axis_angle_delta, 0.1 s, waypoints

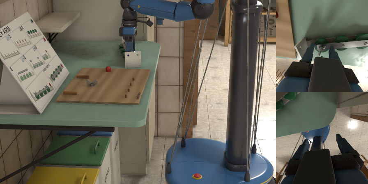R 271 -177 130, 0 0 -100, -4 -100 0, 94. L 392 121 47, 0 0 -100, -5 -100 0, 52. Base. Camera 176 1997 597, 9 -93 -36, -100 -9 -2

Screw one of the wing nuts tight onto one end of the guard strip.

right position: 0.1 0.0 -0.1
left position: 0.1 0.0 0.0; rotation: 0.00 0.00 1.00 41.8; gripper: 5.3
base: 0.0 0.0 0.0
